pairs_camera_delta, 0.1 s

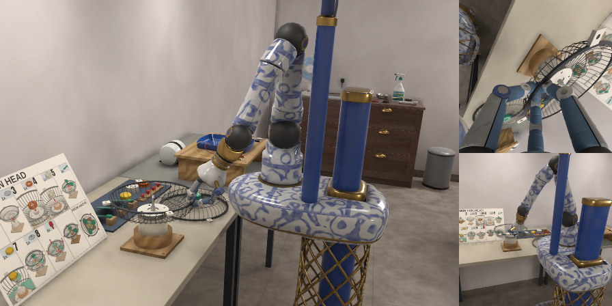R -110 148 1380, -55 77 34, -81 -58 1, 0, tips 0 -7 144, 4 3 145, -5 4 145. Base. Camera 682, 4 -96 -28

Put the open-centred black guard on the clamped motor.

position x=+0 y=+6 z=+3 grip=+50 thumb thumb_x=+0 thumb_y=+32 thumb_z=-26 index index_x=-37 index_y=-22 index_z=-44 middle middle_x=+38 middle_y=-23 middle_z=-45
